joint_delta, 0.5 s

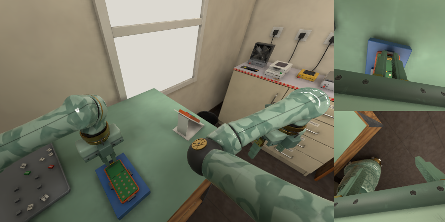R joints 73 -21 67 120 50 149 29, 402 -424 47, 0 0 -100, 2 -100 0, 110. L joints 83 31 -72 108 122 -128 -32, 481 114 52, -1 0 -100, 48 -88 0, 13. Torso joints 218. Base. Camera 204 -18 462, 75 -17 -63, -21 -98 0

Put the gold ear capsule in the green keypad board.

L479497517496496488498487 B500500500
